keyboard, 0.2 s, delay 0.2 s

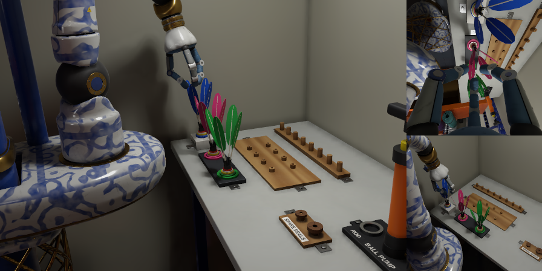R -45 250 1107, 25 95 -16, 94 -28 -18, 24, tips 0 -20 146, 17 10 147, -17 10 147. Base. Camera 475, -2 35 94, 100 6 0

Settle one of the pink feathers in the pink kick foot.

> f1
